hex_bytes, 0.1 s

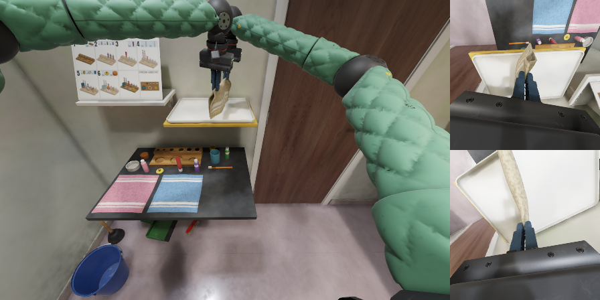R 6 168 800, -10 99 6, -97 -11 23, 4. L -37 169 624, -8 98 19, -97 -12 23, 4. Base. Head -9 37. Camera 709, 0 61 79, 100 0 0

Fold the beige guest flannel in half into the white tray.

73285C85D7CB82675DFFF74F7E38627A07F6772FFF800800800800800
